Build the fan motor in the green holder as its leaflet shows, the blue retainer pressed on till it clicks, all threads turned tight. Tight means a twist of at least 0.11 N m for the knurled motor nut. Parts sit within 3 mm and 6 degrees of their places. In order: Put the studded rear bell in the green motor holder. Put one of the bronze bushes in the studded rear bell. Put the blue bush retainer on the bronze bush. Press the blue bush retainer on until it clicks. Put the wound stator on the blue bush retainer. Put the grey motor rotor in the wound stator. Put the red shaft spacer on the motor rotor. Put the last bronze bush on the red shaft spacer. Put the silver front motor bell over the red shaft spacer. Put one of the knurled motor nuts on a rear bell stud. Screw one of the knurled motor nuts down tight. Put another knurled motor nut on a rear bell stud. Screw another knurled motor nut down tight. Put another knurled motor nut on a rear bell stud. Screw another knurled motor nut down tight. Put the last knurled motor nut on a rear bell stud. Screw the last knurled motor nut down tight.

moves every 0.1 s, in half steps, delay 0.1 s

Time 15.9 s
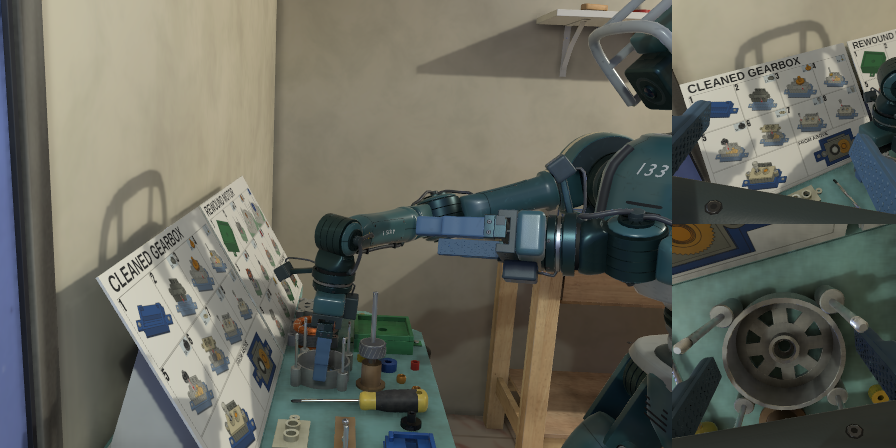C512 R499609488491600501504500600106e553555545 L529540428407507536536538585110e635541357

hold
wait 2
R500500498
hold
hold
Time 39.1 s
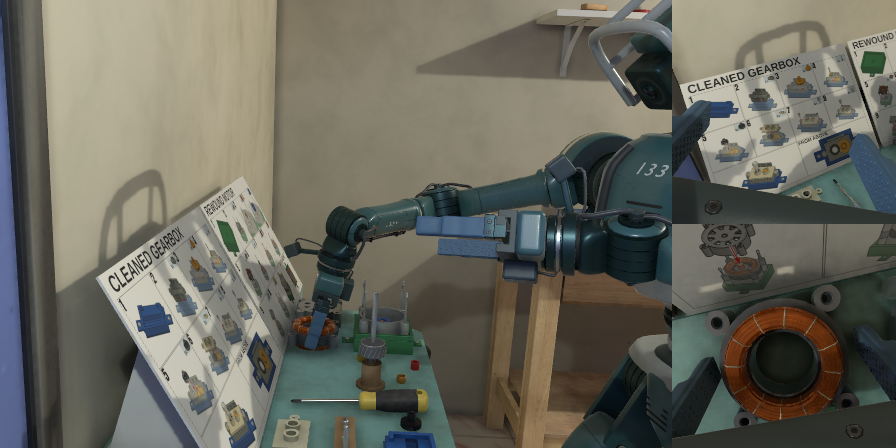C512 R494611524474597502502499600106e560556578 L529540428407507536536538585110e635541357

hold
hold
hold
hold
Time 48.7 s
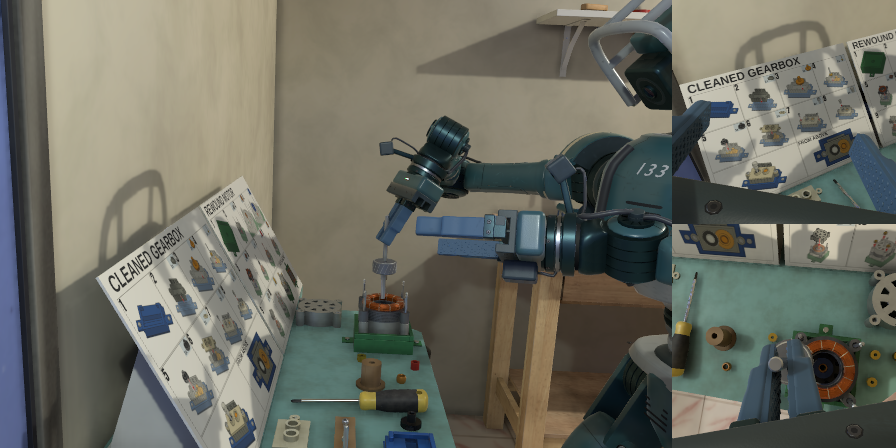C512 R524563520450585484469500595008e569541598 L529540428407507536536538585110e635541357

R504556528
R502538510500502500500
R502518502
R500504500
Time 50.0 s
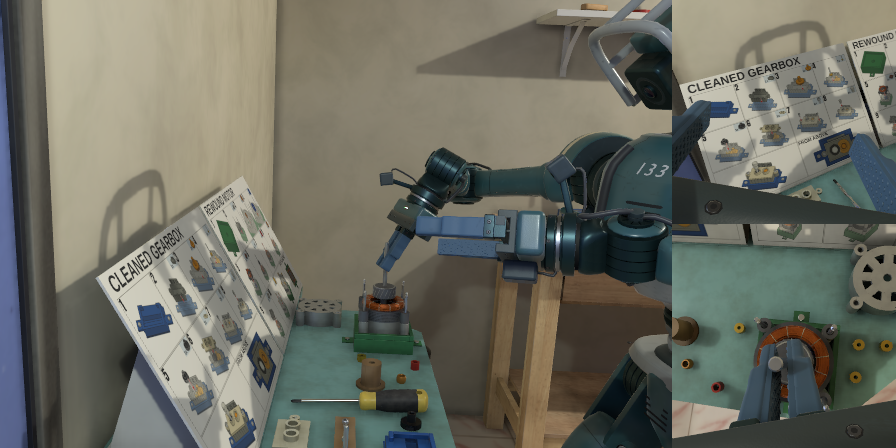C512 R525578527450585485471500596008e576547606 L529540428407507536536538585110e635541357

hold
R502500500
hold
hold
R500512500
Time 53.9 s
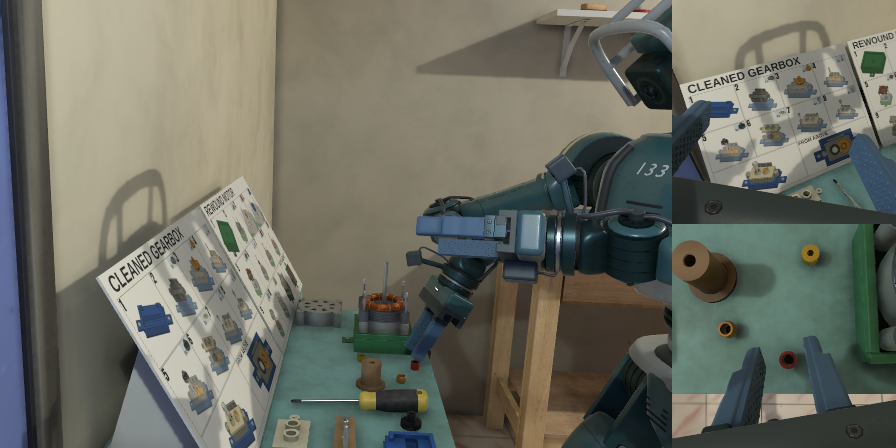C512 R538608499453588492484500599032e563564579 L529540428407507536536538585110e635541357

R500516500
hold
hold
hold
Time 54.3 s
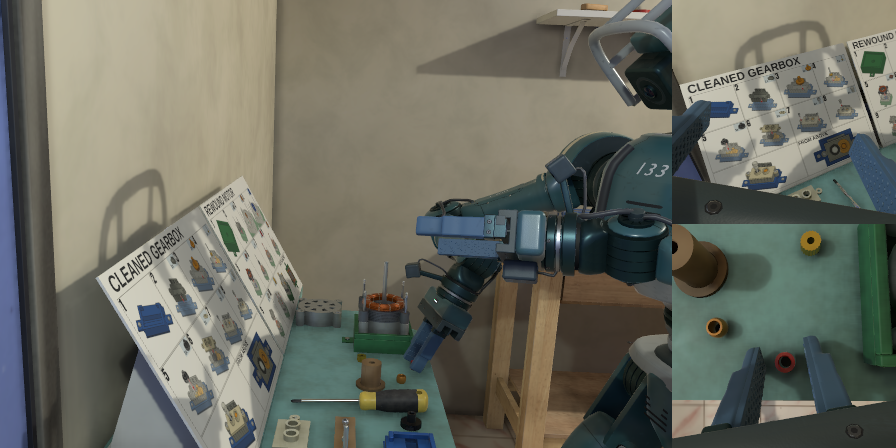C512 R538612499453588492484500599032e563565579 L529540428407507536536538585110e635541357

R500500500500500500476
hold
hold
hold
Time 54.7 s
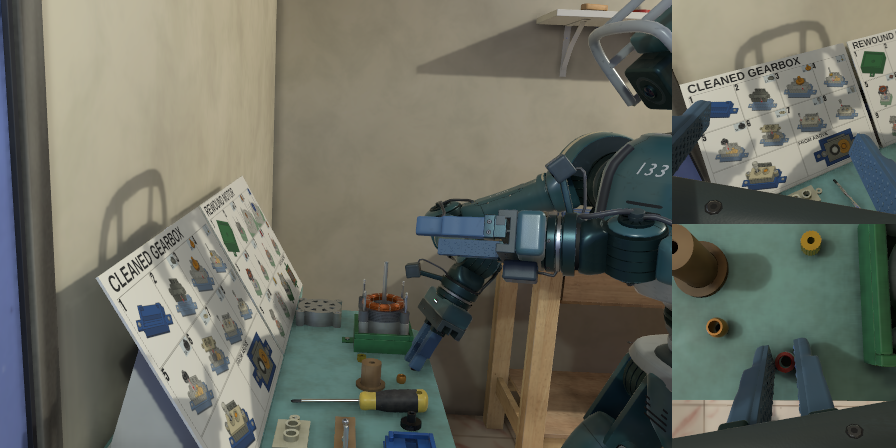C512 R538612499453588492484500599015e563565579 L529540428407507536536538585110e635541357

hold
hold
R500488500
R500468500
R500442500
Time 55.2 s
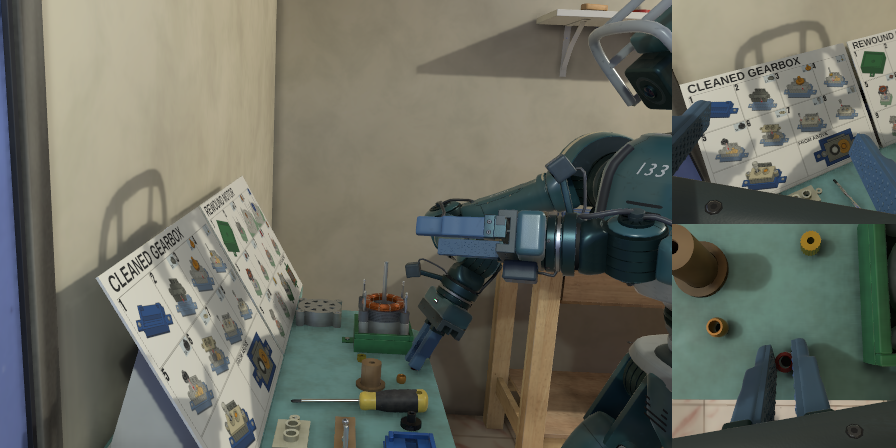C512 R538611499453588492484500599014e563565579 L529540428407507536536538585110e635541357

R500418502500502500500
R496402508
R490400522
R482408542
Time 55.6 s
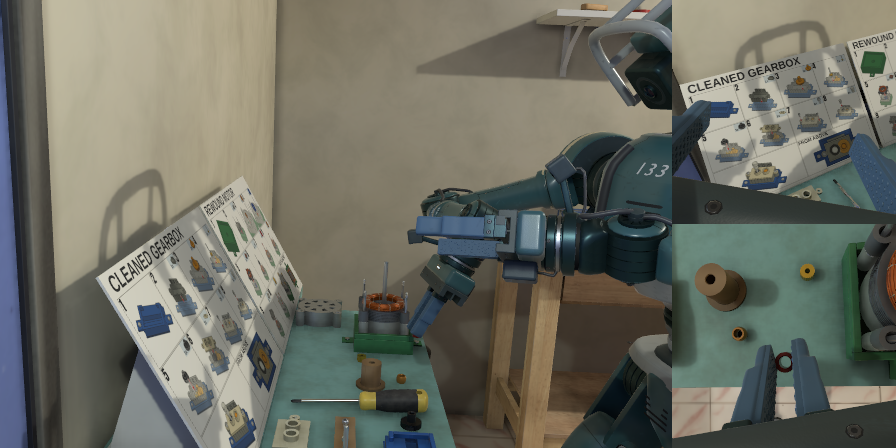C512 R538595500452588492485500599014e560558579 L529540428407507536536538585110e635541357

R474422560
R468430572500502498500
R466436576
R468444576e534462558
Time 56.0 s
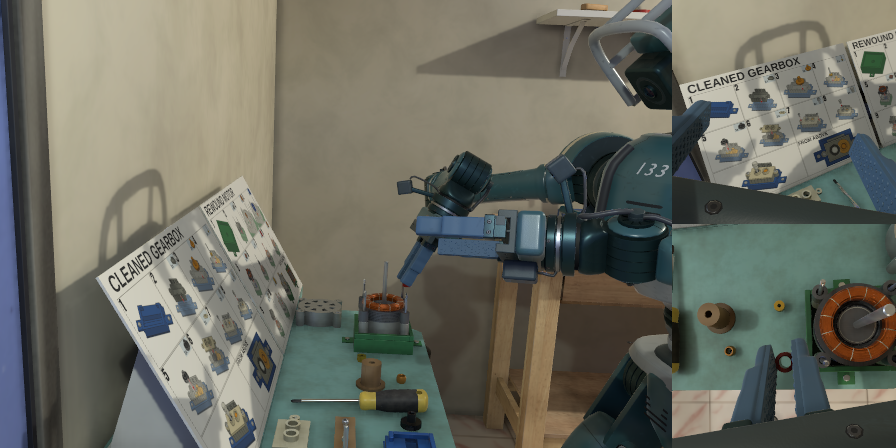C512 R532577512453588493485500599014e563548588 L529540428407507536536538585110e635541357

R470458572
R476482554500502502500
R486512528
R496522510
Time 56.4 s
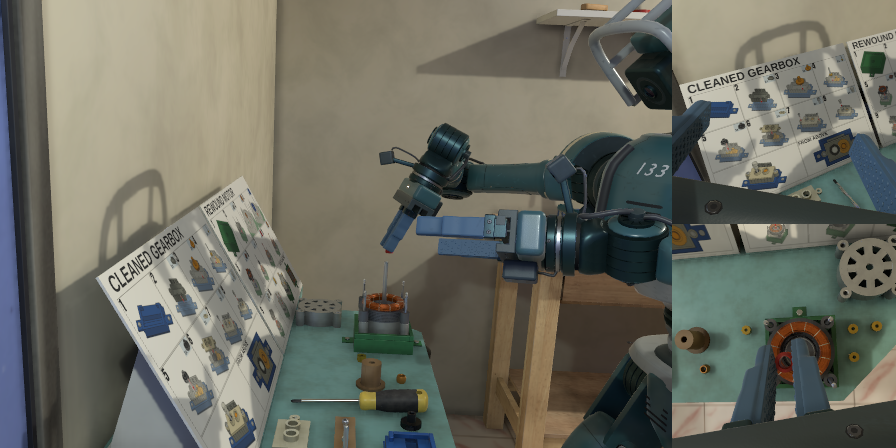C512 R526568527453588493486500599014e570542600 L529540428407507536536538585110e635541357

hold
hold
hold
R500504500
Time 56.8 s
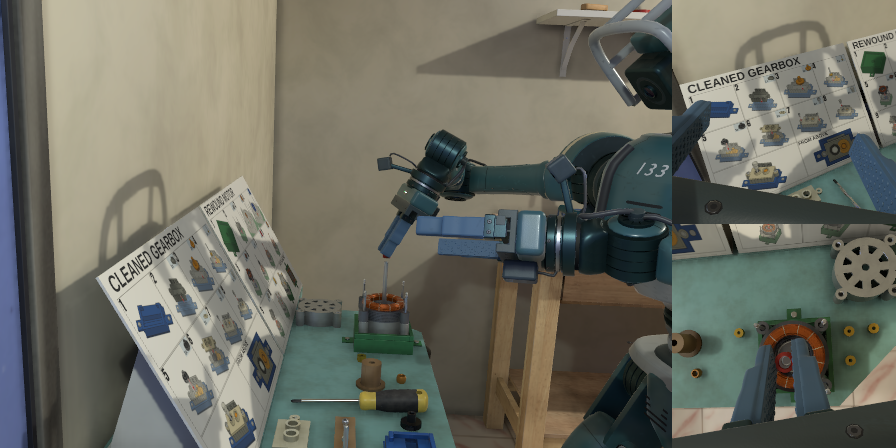C512 R525571528453588494486500599014e571544601 L529540428407507536536538585110e635541357

R498508498
R500510498
R500512500
R500512500
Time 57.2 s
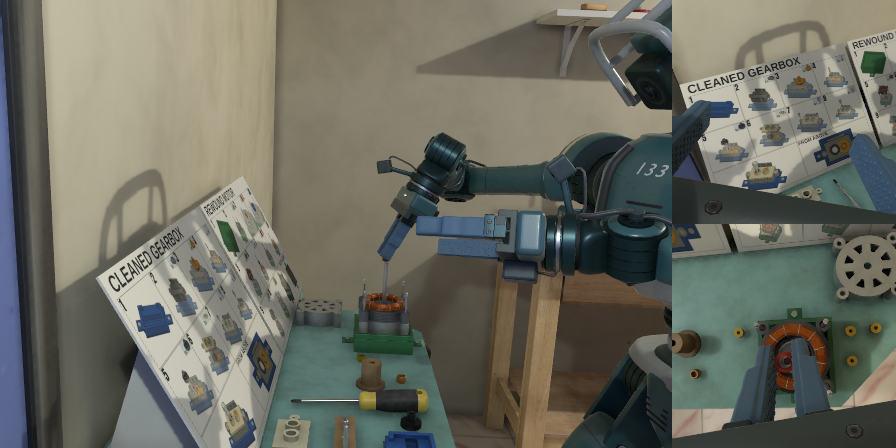C512 R525572527453588494486500599014e571544601 L529540428407507536536538585110e635541357

R500508500
hold
hold
R500516500
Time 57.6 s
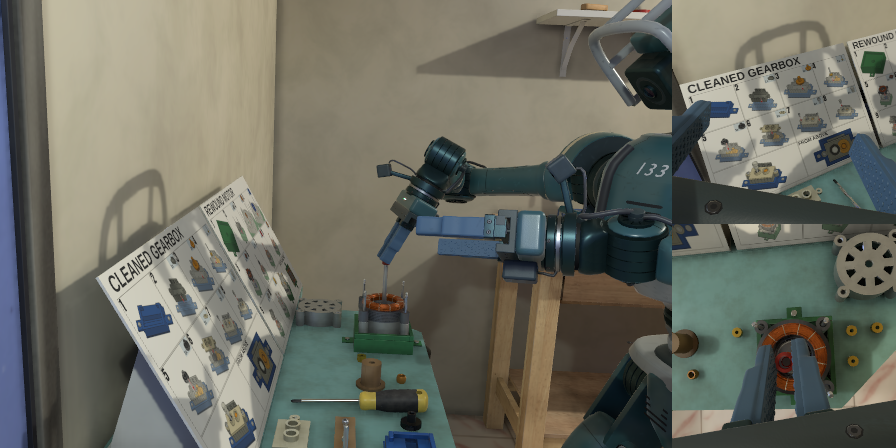C512 R525574528453588494486500599014e572545601 L529540428407507536536538585110e635541357

R500532500
R500542502
R500546502
R500546500
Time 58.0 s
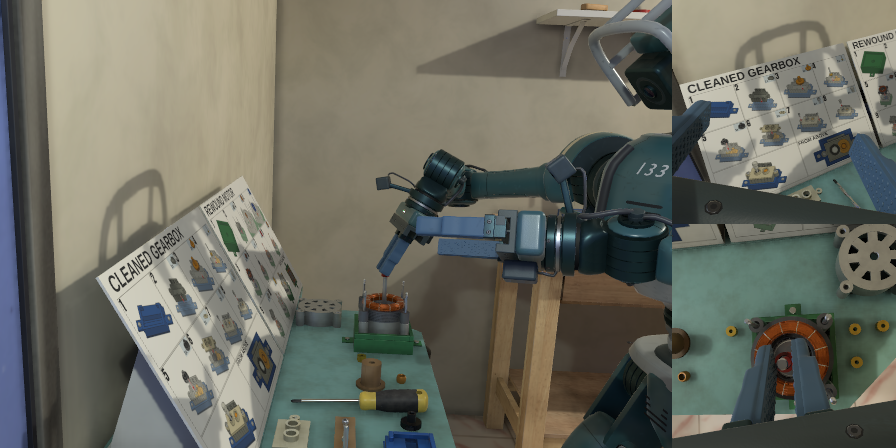C512 R525579528453588494486500599014e573548602 L529540428407507536536538585110e635541357

R500544500
R500540500
R500536500
R500526500
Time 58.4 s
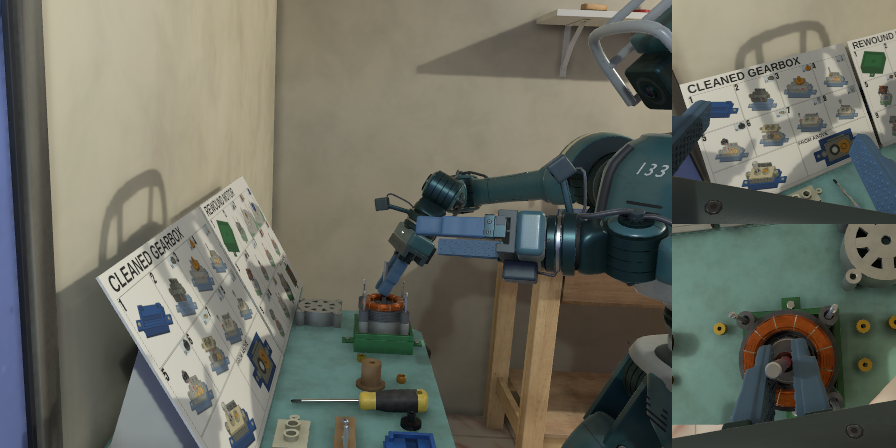C512 R525590528453588493486500599014e575552602 L529540428407507536536538585110e635541357

R500518500502500500510
R500508500502500500506
hold
hold
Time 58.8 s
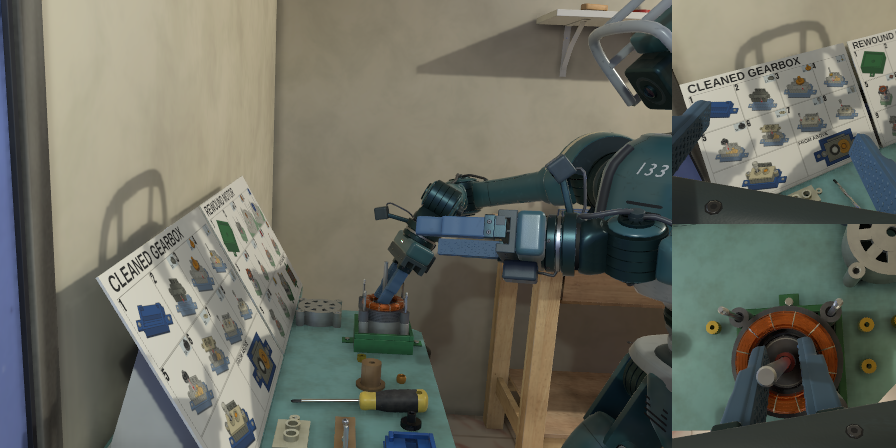C512 R525593528453588494486499599020e575553602 L529540428407507536536538585110e635541357

hold
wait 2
R500480500
R500458500500498500503
R500434500500496500500e490468500
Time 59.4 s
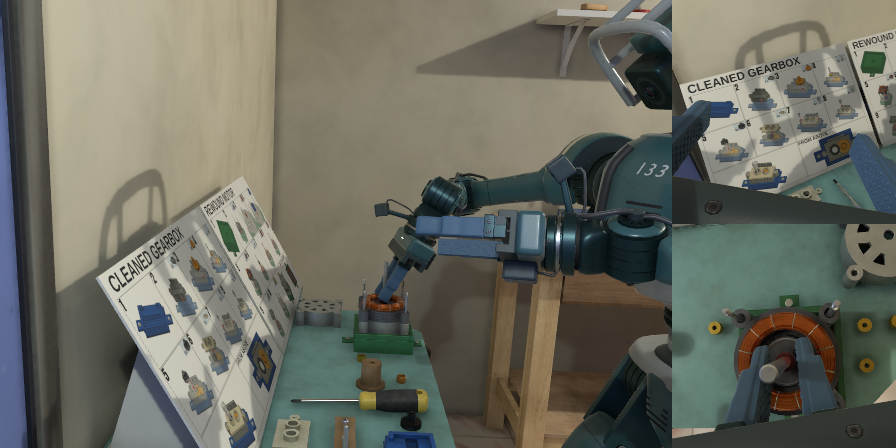C512 R525590528452588494486499599020e575553602 L529540428407507536536538585110e635541357

R500418498500494500500e488460500
R500410484498492500500
R504420464498490500504
R506466438500490502500
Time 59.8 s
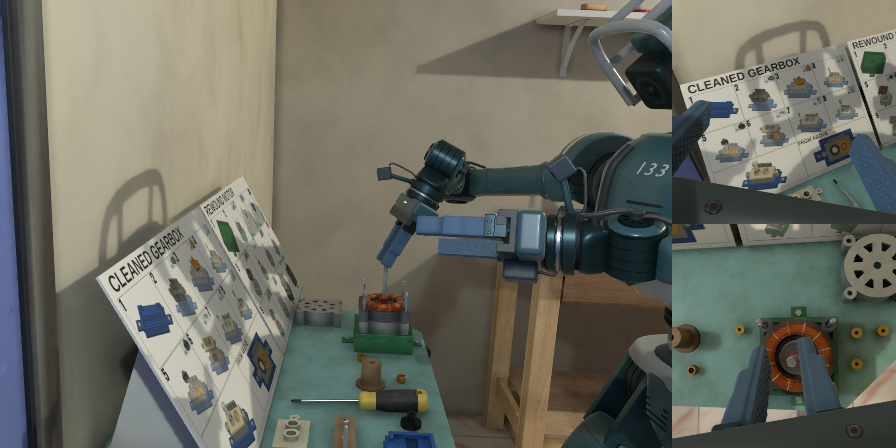C512 R526573525453588491481500598027e572545601 L529540428407507536536538585110e635541357

R507514418500490502500
R509542410500492500500
R509550412500492500504
R509552414498492502500
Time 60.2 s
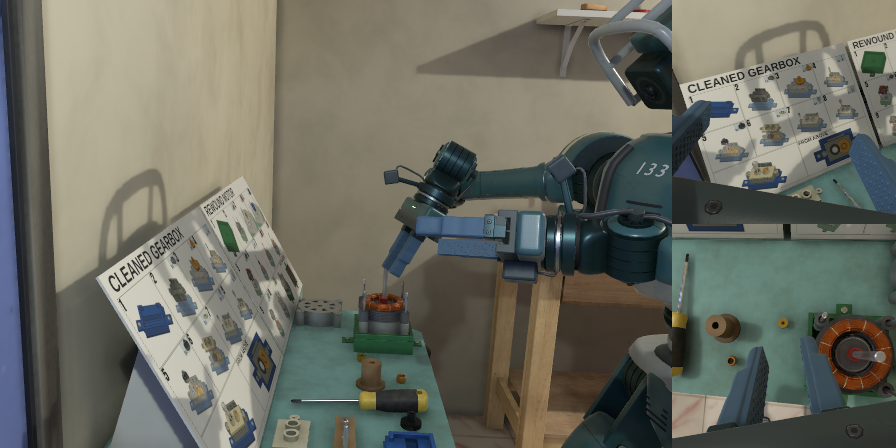C512 R528576508453587488474499597031e563547589 L529540428407507536536538585110e635541357

R509556416498492502500
R510564424500492502500
R508572436500492502500
R506576456498494500500e500532472
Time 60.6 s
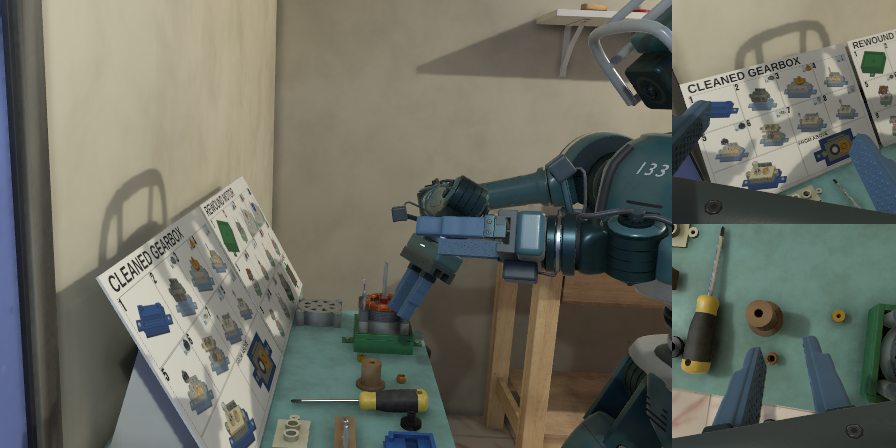C512 R530589490453587485468499595031e557554574 L529540428407507536536538585110e635541357

R504572474498494500500
R502556488
R500536496500496502500
R500518500
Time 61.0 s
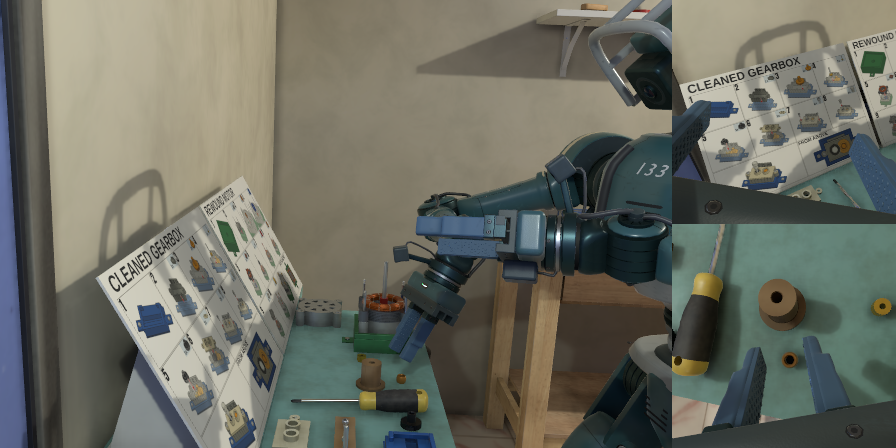C512 R531603485453587483465500594031e558560570 L529540428407507536536538585110e635541357

hold
hold
hold
R500518500
R500536500
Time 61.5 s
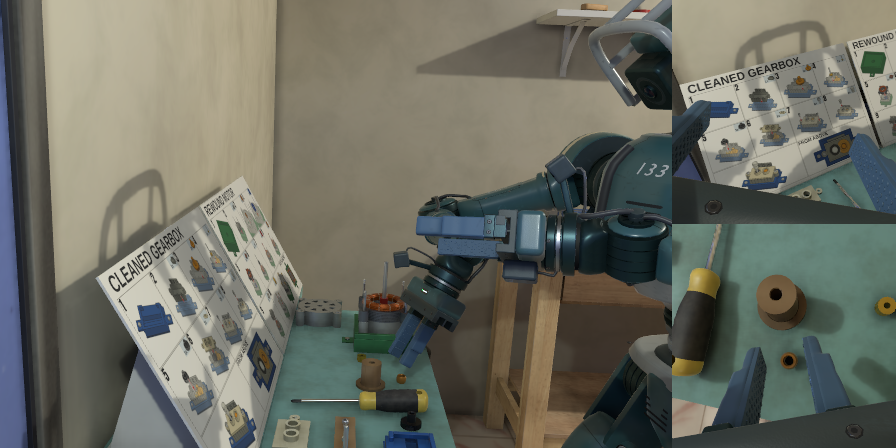C512 R531604485453586482464500593031e559561570 L529540428407507536536538585110e635541357

R500538500
R500528500
R502516500
hold
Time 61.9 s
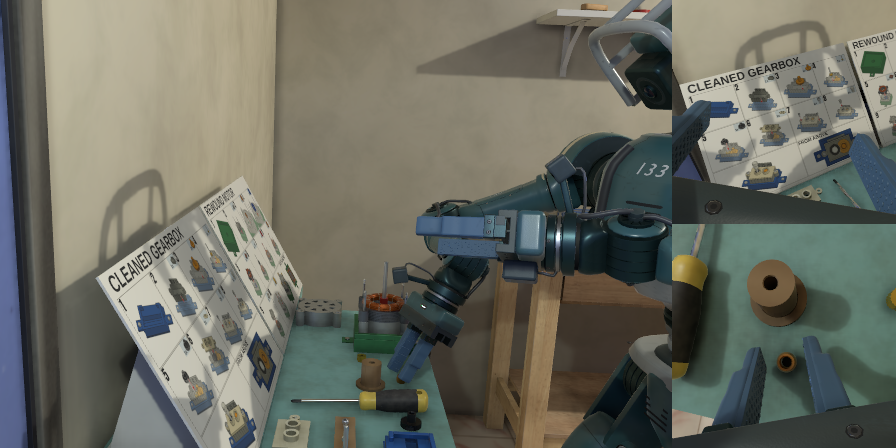C512 R531611485453586482464500593031e560565570 L529540428407507536536538585110e635541357

hold
R500500500500500498477
hold
hold
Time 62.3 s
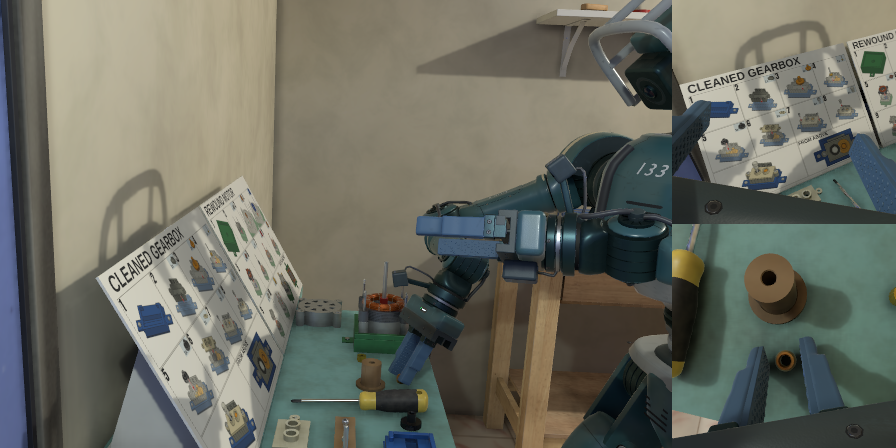C512 R531612485454587482464500593021e560565570 L529540428407507536536538585110e635541357

hold
R500496500
R500480500
R500460500
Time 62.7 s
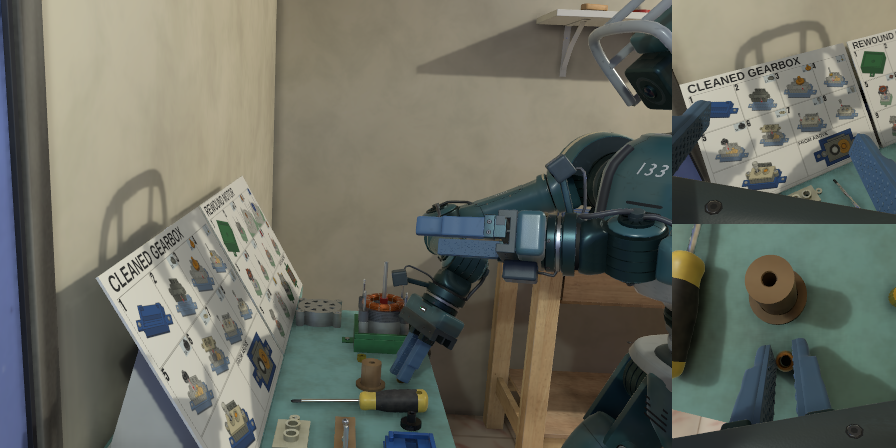C512 R531611485454587482464500593015e560565570 L529540428407507536536538585110e635541357

R498434504
R498416510500502500500
R496416530
R494424552500502500500
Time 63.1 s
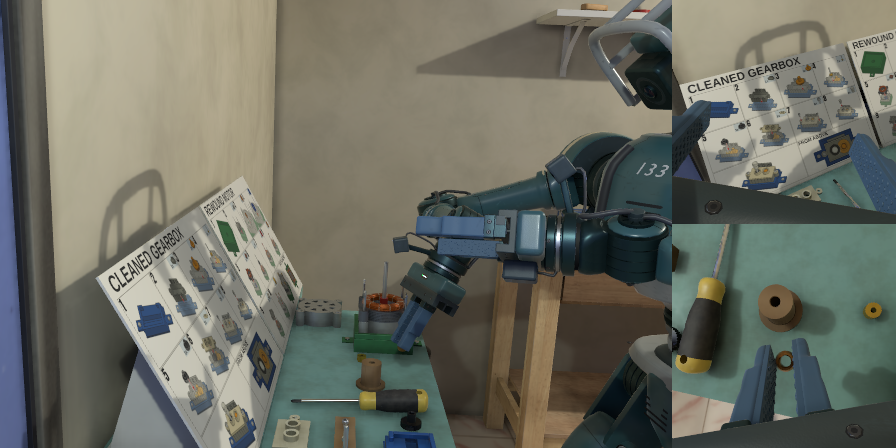C512 R531596487453587482465500594015e558559571 L529540428407507536536538585110e635541357

R492432570500502500500
R493440580500502500500
R491442582500502500500e528460572
R491442582
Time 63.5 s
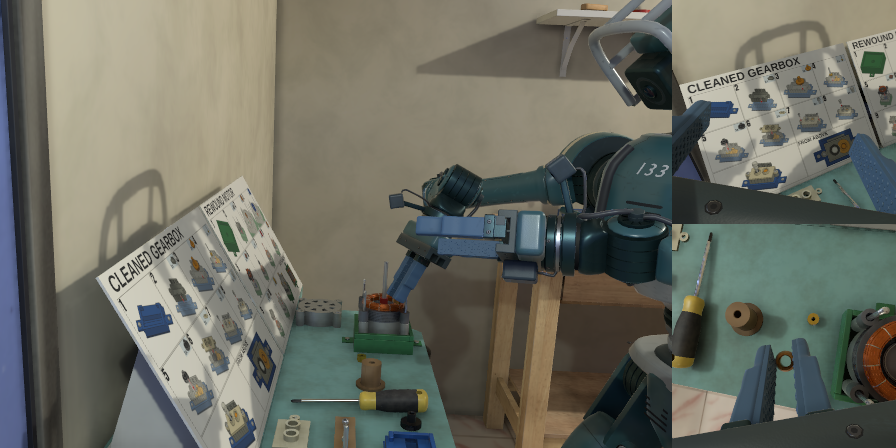C512 R529582503453587483466500594015e561551584 L529540428407507536536538585110e635541357

R491442580500502500500
R491446578
R492458574502502500500
R492476564
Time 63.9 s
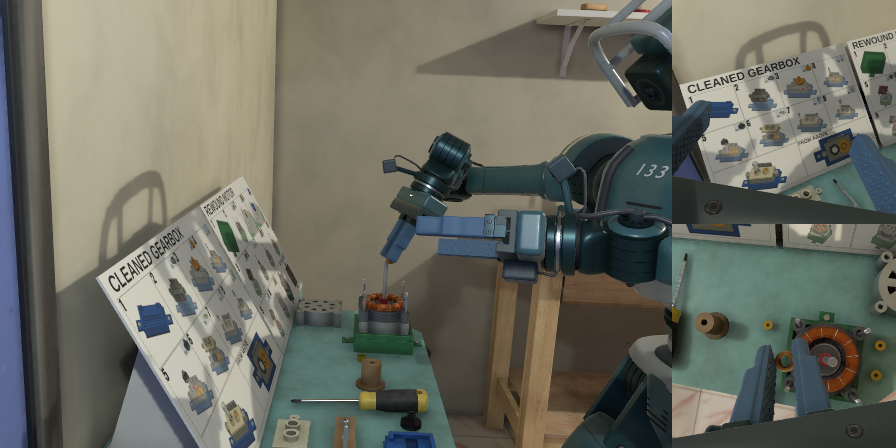C512 R526569520452586484467500594015e569544598 L529540428407507536536538585110e635541357

R494502540500502500500
R498520516
R500518504
R500506500500502500500
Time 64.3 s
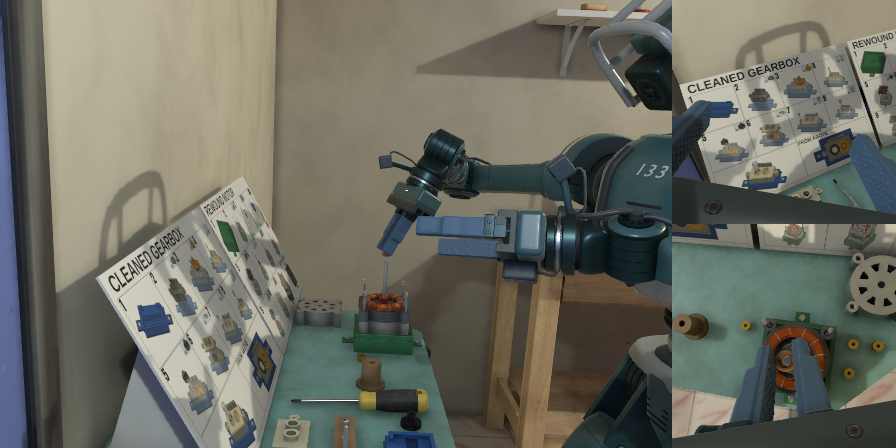C512 R526570527453587484468500595015e575543605 L529540428407507536536538585110e635541357

R500502500
hold
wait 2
R500502500
R500506498
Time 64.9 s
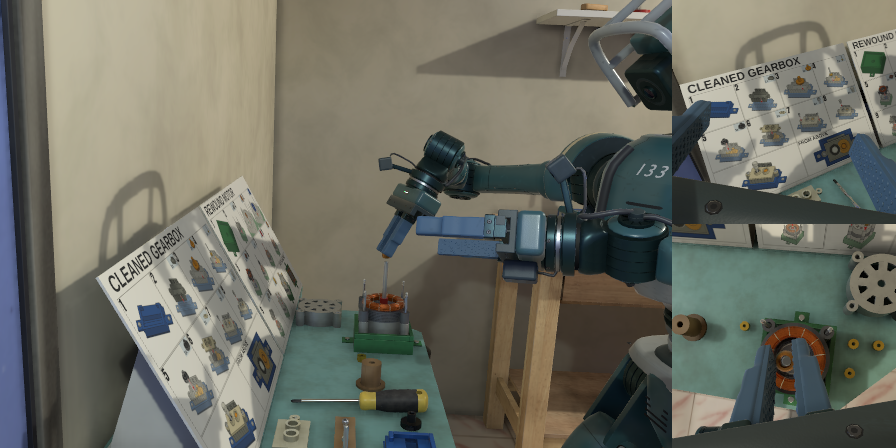C512 R525571528452587485469500595015e575543605 L529540428407507536536538585110e635541357

R500510498
R500512500
R500512500
R500508500
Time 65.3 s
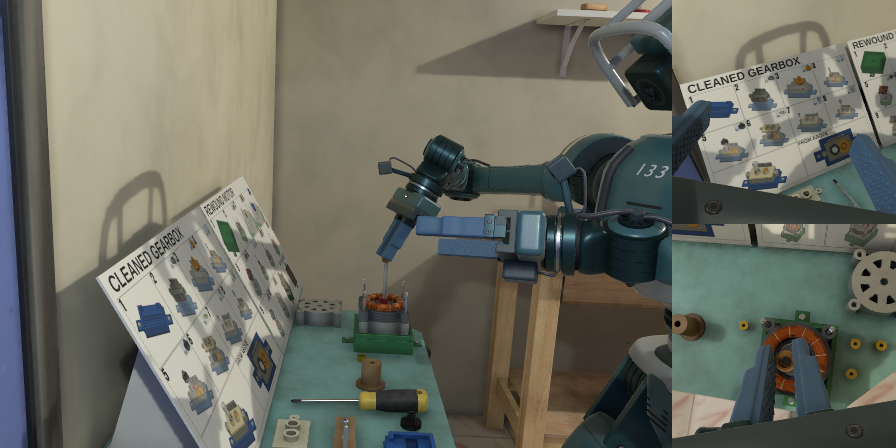C512 R525573527452587485469500595015e575544605 L529540428407507536536538585110e635541357

hold
hold
R502518500
R502536500502500500500
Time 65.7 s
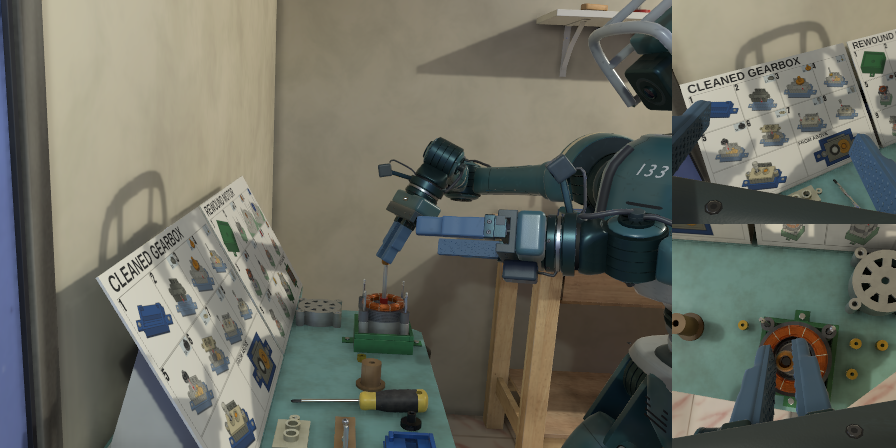C512 R525574527452587485469500595015e575545605 L529540428407507536536538585110e635541357

R500546500
R500548500
R500548502
R500540500
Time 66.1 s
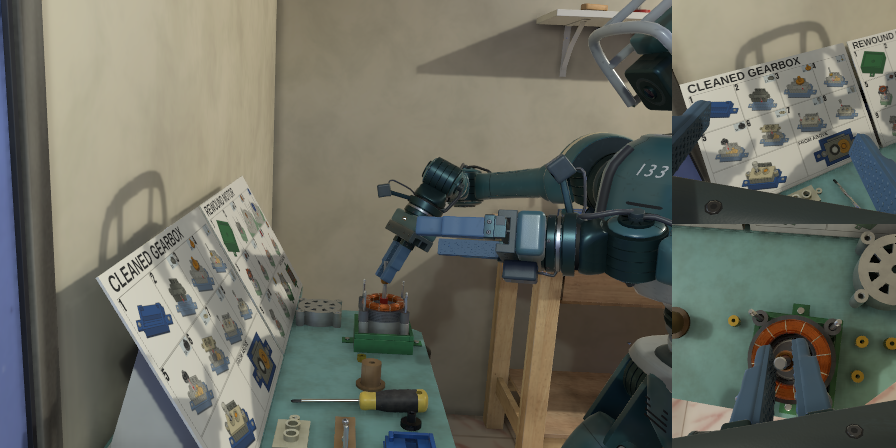C512 R526584527453587485469499595015e577548605 L529540428407507536536538585110e635541357

R500530500
R500520500500500500510
R500510500500500500507
hold
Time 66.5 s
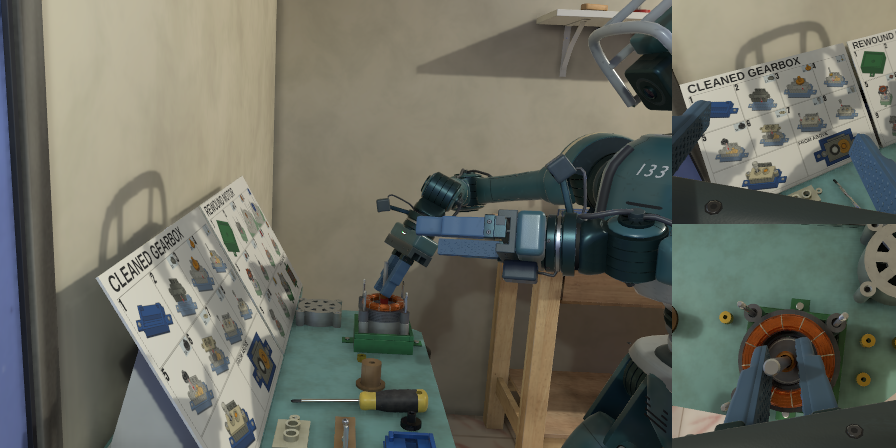C512 R526590527452587485469499595020e578551606 L529540428407507536536538585110e635541357

hold
hold
hold
R500478500500500500503e496484500
R500456500500502500519
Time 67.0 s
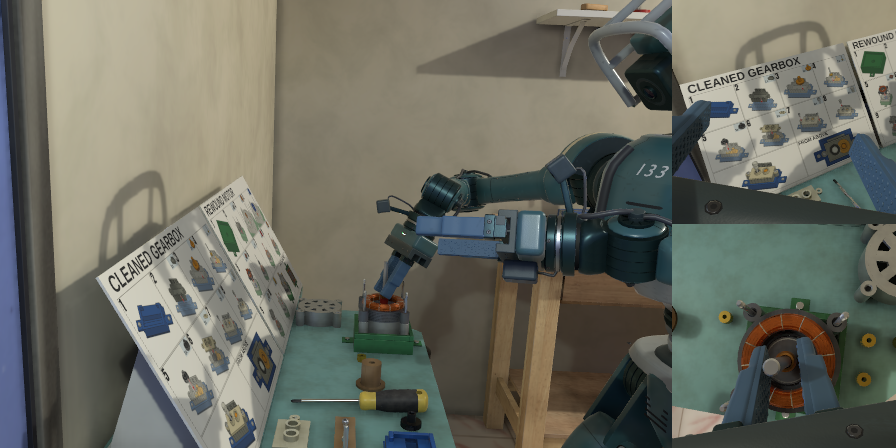C512 R526590527453587485469499595022e578551606 L529540428407507536536538585110e635541357

R498430502500504500500
R492416508500504500528
R470436528500506502500
R446468550498508502528
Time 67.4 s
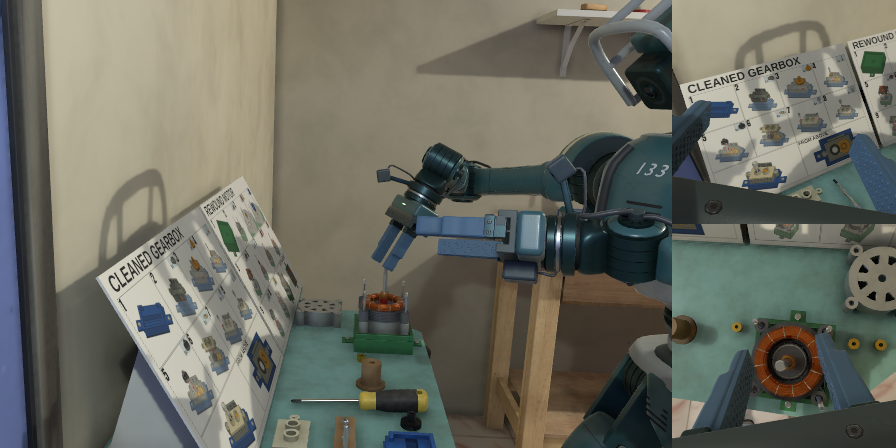C512 R524574529451586486471499596054e576545605 L529540428407507536536538585110e635541357

R432500564498508502500
R428522570500506502526
R428534570500506502500
R428538568500506502520
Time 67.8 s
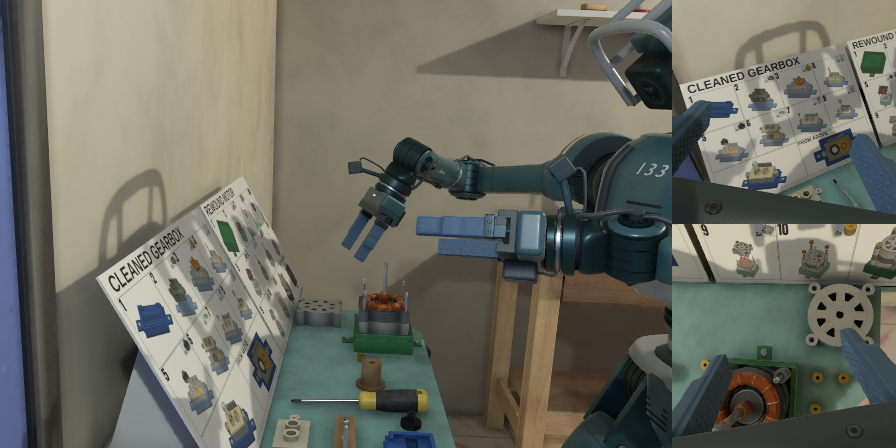C512 R509575542450586489477499597090e579544608 L529540428407507536536538585110e635541357

R436552560500506502500
R448570550500508502500
R466580532500508502500
R482578516500506502500e504520498
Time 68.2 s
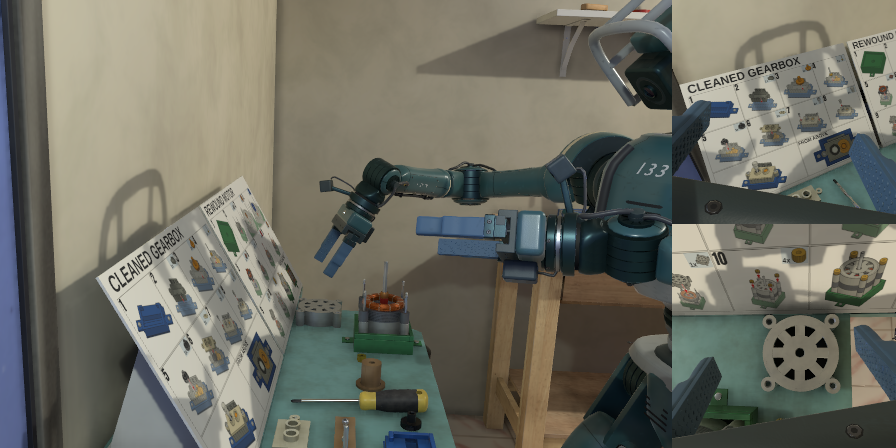C512 R496588554449586491482500598106e581548609 L529540428407507536536538585110e635541357

R494562504500504502500e504514500
R500542500
R500520500
R500506500
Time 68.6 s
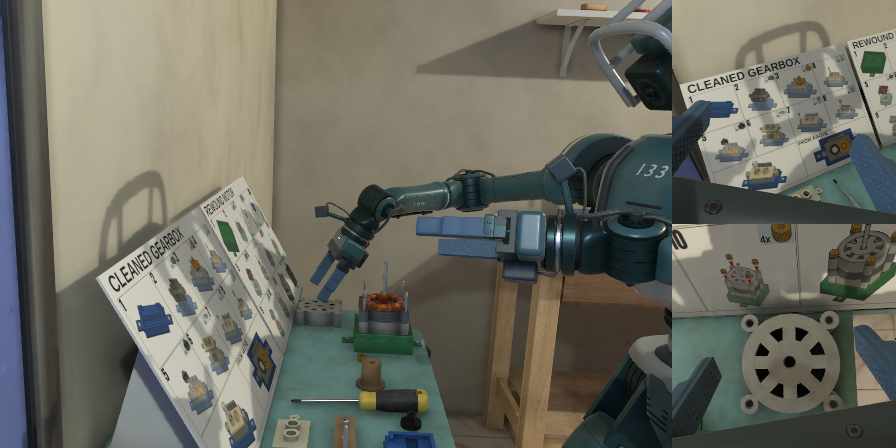C512 R495599555448585492484500599106e581551608 L529540428407507536536538585110e635541357

hold
hold
R500516500
R500532500
R500540500
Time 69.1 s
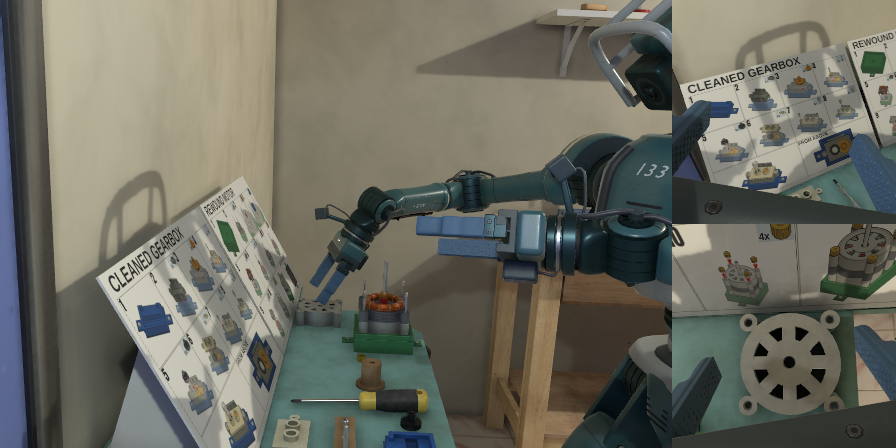C512 R495601555448585492484500599106e581552608 L529540428407507536536538585110e635541357

R500540500
R500532500
R500524500
R500512500
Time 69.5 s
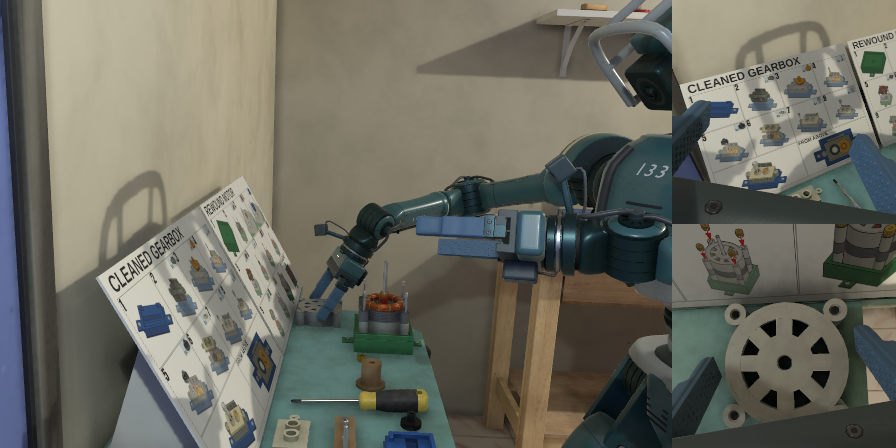C512 R495609555448585492484500599106e582555607 L529540428407507536536538585110e635541357

hold
hold
hold
R500500500500500502474
hold
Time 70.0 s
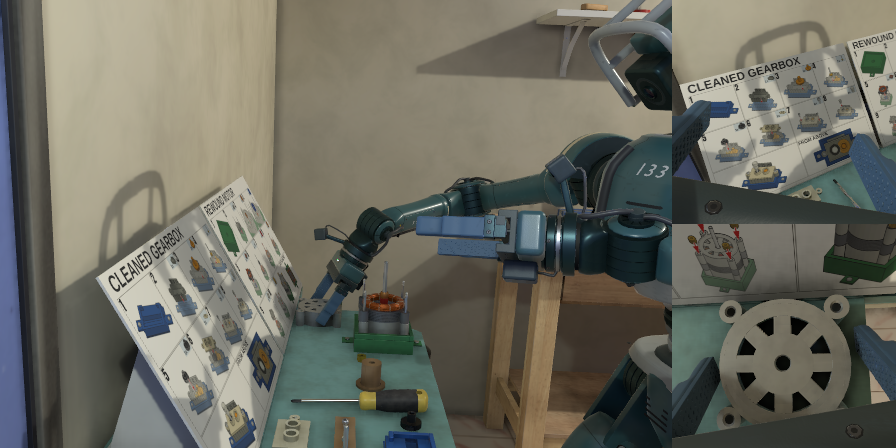C512 R495611555448585492484500599106e582556607 L529540428407507536536538585110e635541357

hold
hold
hold
hold
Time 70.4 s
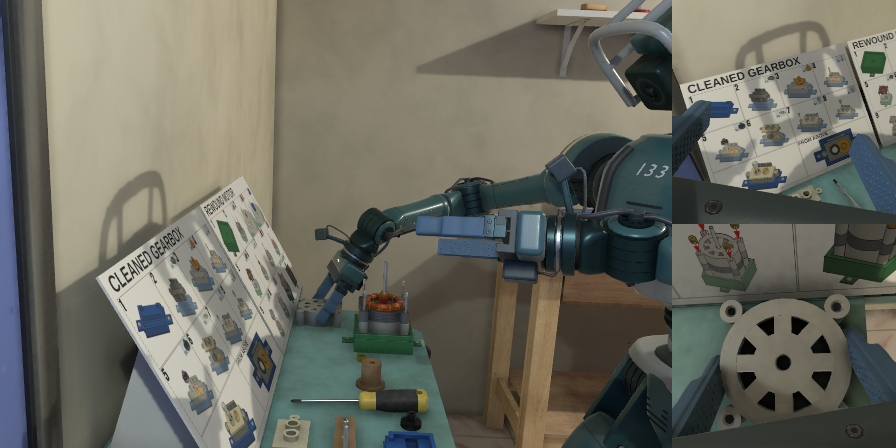C512 R495611555447585492484500599088e582556607 L529540428407507536536538585110e635541357

R500488500
R500466500
R500438500
R500414500
